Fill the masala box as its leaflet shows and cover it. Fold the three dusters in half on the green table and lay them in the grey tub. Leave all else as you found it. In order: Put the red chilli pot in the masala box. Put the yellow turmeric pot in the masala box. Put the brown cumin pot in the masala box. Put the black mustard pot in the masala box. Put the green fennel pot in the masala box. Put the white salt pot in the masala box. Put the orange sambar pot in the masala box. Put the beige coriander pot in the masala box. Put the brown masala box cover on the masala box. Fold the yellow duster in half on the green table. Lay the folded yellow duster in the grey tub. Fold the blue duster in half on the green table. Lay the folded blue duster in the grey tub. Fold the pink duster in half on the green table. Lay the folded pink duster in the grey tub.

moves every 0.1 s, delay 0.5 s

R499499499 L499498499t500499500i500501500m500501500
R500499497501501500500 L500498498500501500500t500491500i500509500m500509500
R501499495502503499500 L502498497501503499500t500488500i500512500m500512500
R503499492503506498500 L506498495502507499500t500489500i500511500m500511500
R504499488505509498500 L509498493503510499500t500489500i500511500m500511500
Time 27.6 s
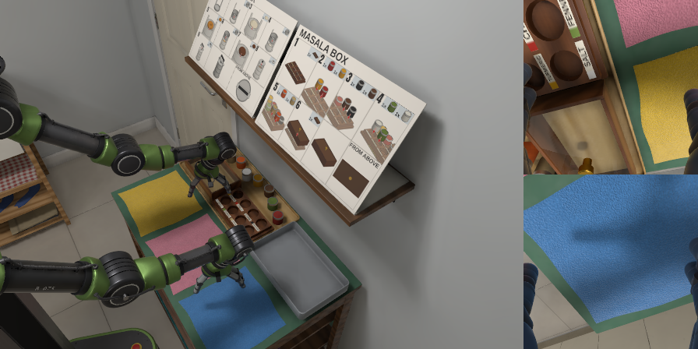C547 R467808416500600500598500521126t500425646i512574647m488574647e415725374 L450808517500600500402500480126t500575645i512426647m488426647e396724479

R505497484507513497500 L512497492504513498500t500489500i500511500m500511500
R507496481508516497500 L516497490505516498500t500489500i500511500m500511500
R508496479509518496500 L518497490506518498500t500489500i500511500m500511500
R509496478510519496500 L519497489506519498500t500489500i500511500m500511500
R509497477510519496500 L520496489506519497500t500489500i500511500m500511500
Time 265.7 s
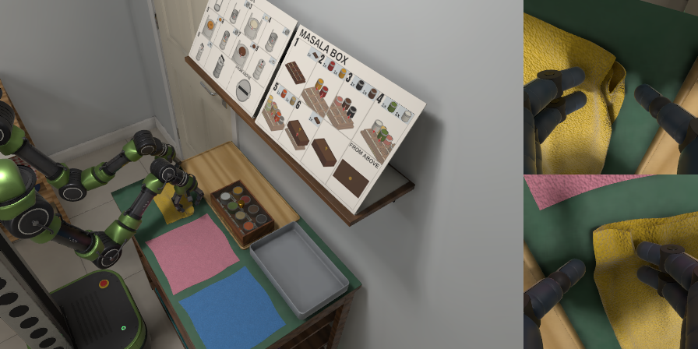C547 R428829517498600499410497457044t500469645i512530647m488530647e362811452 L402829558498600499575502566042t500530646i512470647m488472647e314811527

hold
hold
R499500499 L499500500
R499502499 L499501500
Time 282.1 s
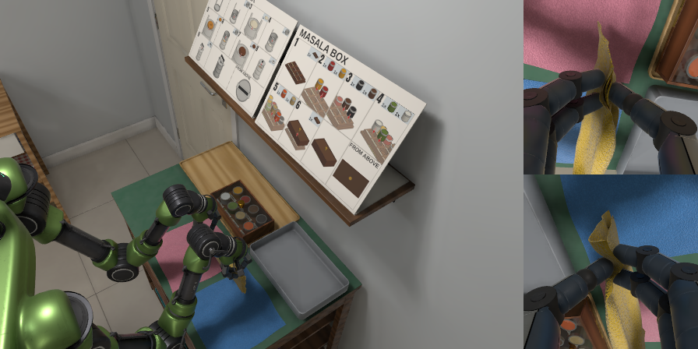C547 R482794421507600504410508457000t500494644i512511645m488506647e429807369 L457794462507600505575492565001t500505645i512487646m488488646e385806436

R520500477501503499500 L520499477501502499500
R522500475501503499500 L522500475501503499500
R523501474501503499500 L522500475501503499500
R523501475501503499500 L523500474501503499500
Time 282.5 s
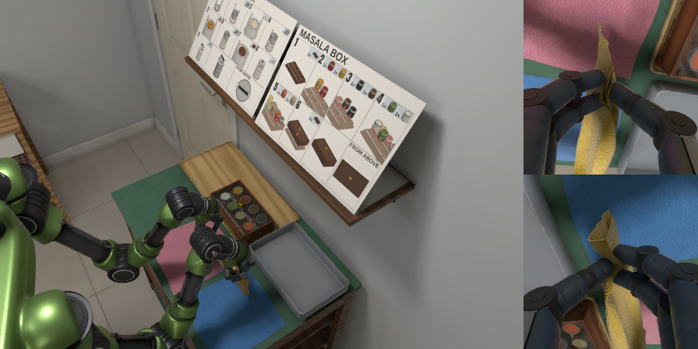C547 R485794419507600504409508458000t500494644i512511645m488506647e430807368 L460795459507600505576492565001t500505645i512487646m488488646e387805435

R523501475501503499500 L523500475501503499500
R524501477501503499500 L524501477501503498500
R526502479501504499500 L525502479501504498500
R528504484502503498500 L527503483
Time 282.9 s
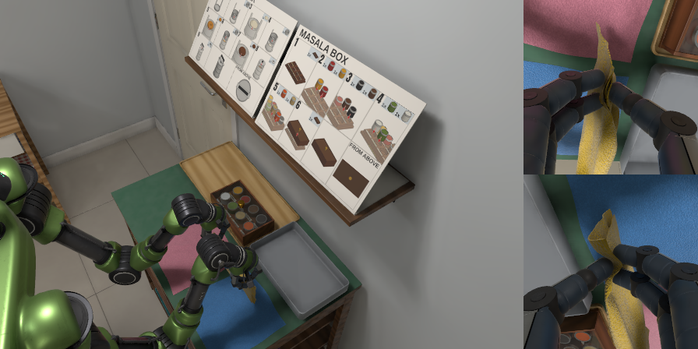C547 R491794412508600505408509461000t500494644i512511645m488506647e432808365 L466794453508600506577490563001t500505645i512487646m488488646e390804432

R529505489 L529505489501502498500
R529508498502501497500 L529507498501501498500
R528509506 L528509506501501497500
R527511512501501497500 L527511512
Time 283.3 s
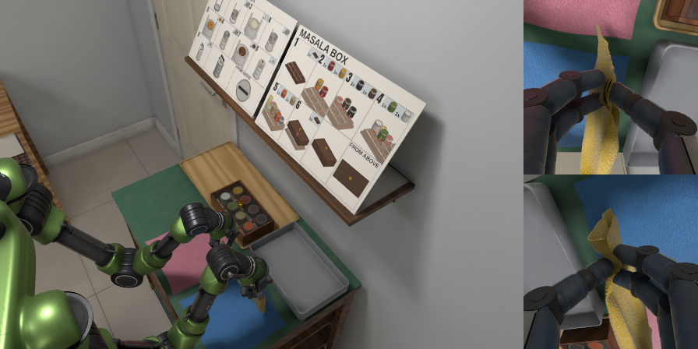C547 R499795405509599506407510464000t500494644i512511645m488506647e435808361 L474795445509599507579489560001t500505645i512487646m488488646e393802428

R526512516 L526512516501500497500
R525513517501500497500 L525513517501500497500
R524514517 L524514517502500497500
R524515516502500497500 L524515516
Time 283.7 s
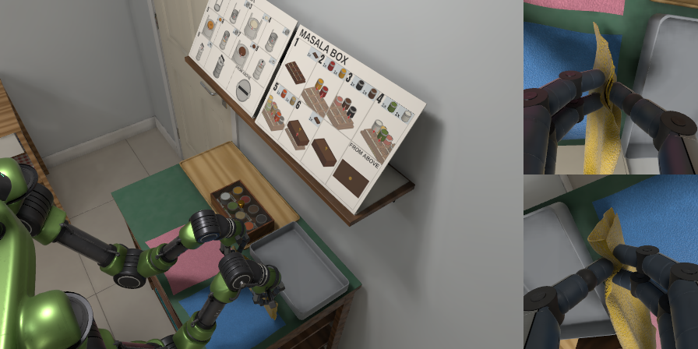C547 R508796401511599508406512467000t500494644i512511645m488506647e438807359 L483796441510599507581487558001t500505645i512487646m488488646e397799426

R524515516 L524516516502500497500
R524516516502500497500 L523517516
R523517516 L523518516501500497500
R522519515502500498500 L522518516
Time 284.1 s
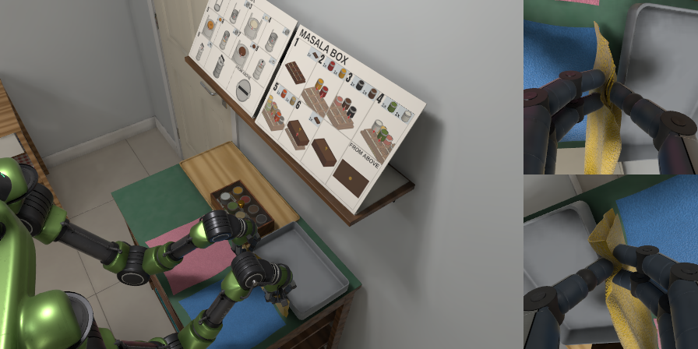C547 R517800405513599508407515468000t500494644i512511645m488506647e440806360 L492800445513599508581485557001t500505645i512487646m488488646e399797428

R522519515502500498500 L522519516501500498500
R522520515 L522519516501500498500
R521520515501500498500 L522520515502500498500
R521520515501500497500 L522520515502500497500
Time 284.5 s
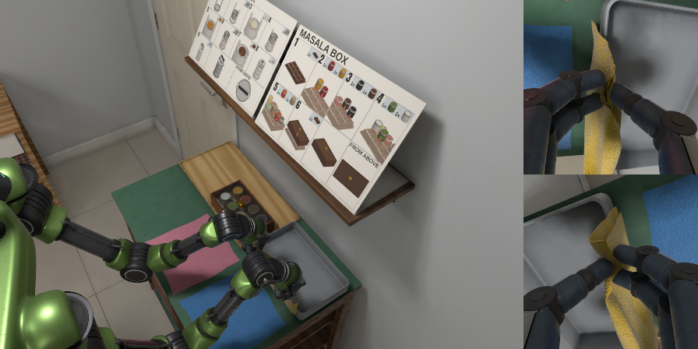C547 R525805410515598510407517468000t500494644i512511645m488506647e442805361 L499805450515598510580482557001t500505645i512487646m488488646e401796430

R521520515 L521520514
R522519515502500497500 L521520515501500497500
R522519515 L521519515501500497500
R522519515502500497500 L522518516501500497500
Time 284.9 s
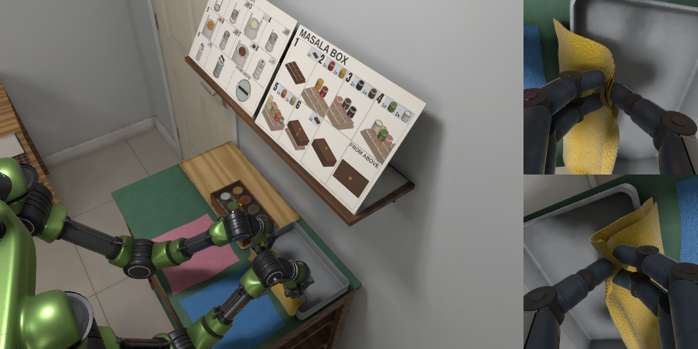C547 R532812415516598511407519468000t500494644i512511645m488506647e444803362 L507812455516598511580480557001t500505645i512487646m488488646e404793432

R522517515 L522518515502500497500
R522515514501500497500 L522515515
R520513514501500498500 L520514514
R519511513 L518510513
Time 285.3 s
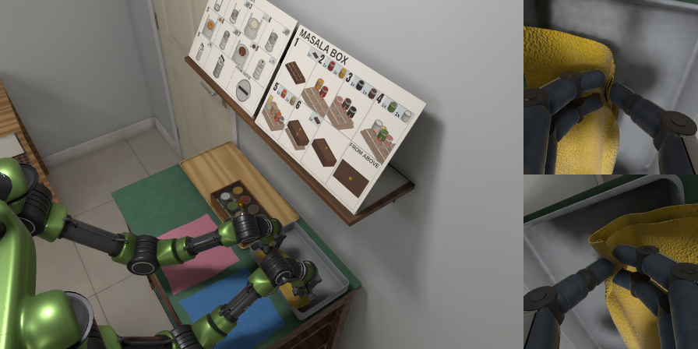C547 R539818420518598512408521468000t500494644i512511645m488506647e446801364 L514818460518598513579478557001t500505645i512487646m488488646e407790434

R516509511 L516509512
R514506510 L514507510
R511505508 L511505508
R509503506 L508503506
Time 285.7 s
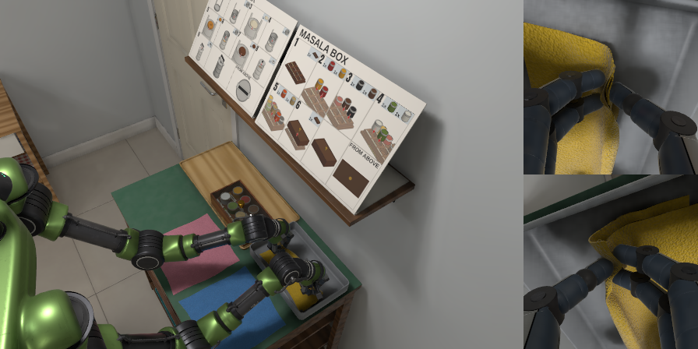C547 R547824425520597514408524469000t500494644i512511645m488506647e449799366 L521824465521597514579475556001t500505645i512487646m488488646e411786436

R506503504 L505502504
L503500503
hold
R499499501
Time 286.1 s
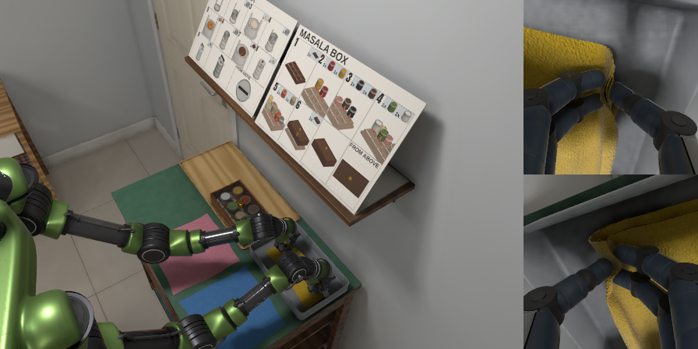C547 R553828429521597514408525469000t500494644i512511645m488506647e453795368 L527828469521597515579475556001t500505645i512487646m488488646e416779438

hold
hold
R499499500
hold
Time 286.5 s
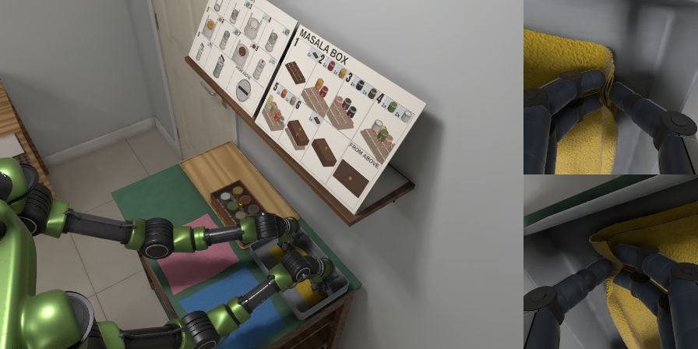C547 R555829430521597514408525469000t500494644i512511645m488506647e455793370 L530829471521597515579474556001t500505645i512487646m488488646e418775439

hold
L498499501
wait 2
R499499500t500502499i500499500m500497498 Lt500495497i500504499m500504498
R500499501t500492501i500507501m500507500 L499498501t500507500i500496501m500496500
R501498502t500480502i500515501m500518500 L500497501t500520501i500487501m500486501
R501496502t500477502i500517501m500522500 L501496502t500524501i500484501m500484501
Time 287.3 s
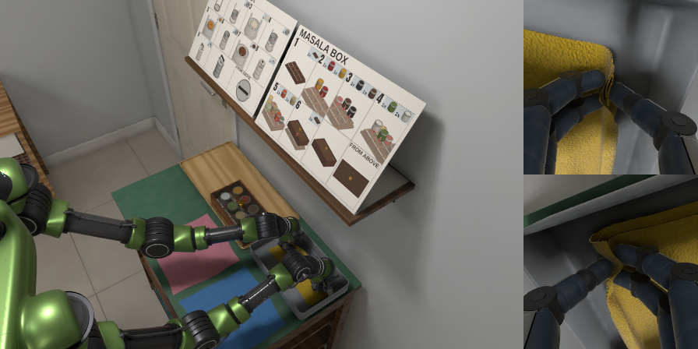C547 R556829431522597514408525469000t500494644i512511645m488506647e455792370 L530829471521597515579474556001t500505645i512487646m488488646e419775439

R501494501 L500494501m500487500
R500491500m500509500 L499492501
R499487499i500503500 L497488500i500498500
R497483499 L496484499
R496478498 L495478498
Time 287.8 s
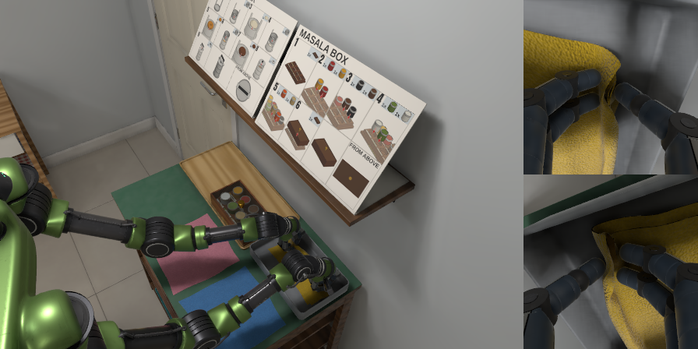C547 R556829431522597514408525469018t500482645i512519646m488516646e456792370 L531829471521597515579474556019t500517646i512480647m488481647e419774439

R494474498 L494474497
R491471496 L491471495
R488471494 L488471493
R485473491 L484474491
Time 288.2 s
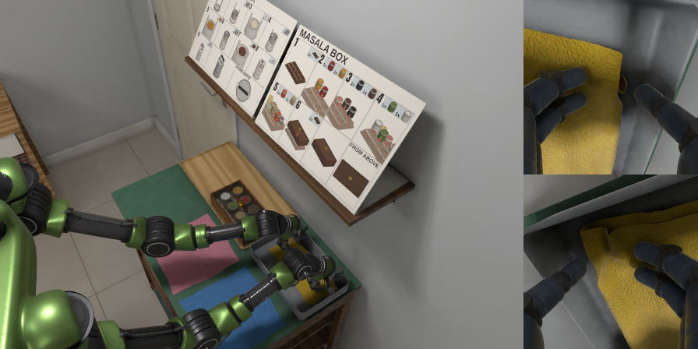C547 R556827431522597514408525469041t500470646i512529647m488528646e456791370 L531826472521597515579474556042t500530646i512471647m488471646e419774439

R483477489 L482477489
R482482489 L482482489
R484487490 L483488490
R488492493 L488493493
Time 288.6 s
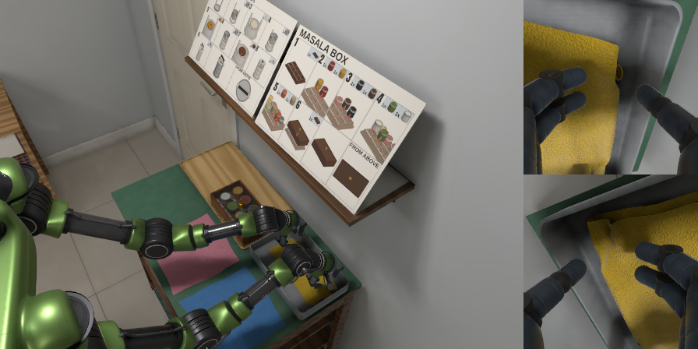C547 R555819430522597514408525469042t500470646i512529647m488528646e456791370 L529819471522597515579474556042t500530646i512471647m488471646e418776439

hold
hold
hold
hold
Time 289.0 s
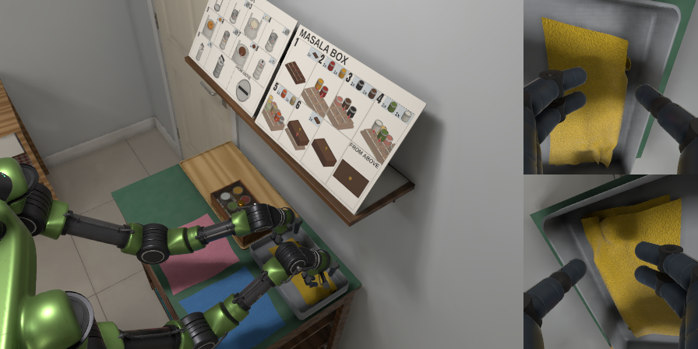C547 R550812427522596515408525469042t500470646i512529647m488528646e454794369 L524812467522597515579474556042t500530646i512471647m488471646e415781437

hold
hold
R499498501
hold
hold
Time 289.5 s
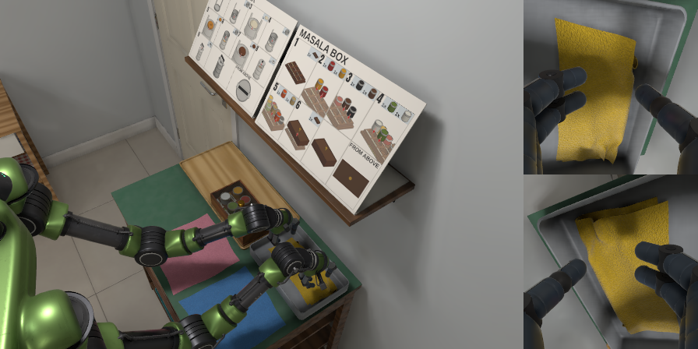C547 R548811425522597514408525469042t500470646i512529647m488528646e453795368 L522811466521597515579474556042t500530646i512471647m488471646e413783436

hold
R494498498 L494498498
R489498494500500501500 L489498495499500500500
R482498490499500502500 L482498491499500501500
R477498485 L475499487498500502500
R470498481498500503500 L468498483498500503500
R465498477498501503500 L462498479498500504500
R461498475497501504500 L458498477498500504500
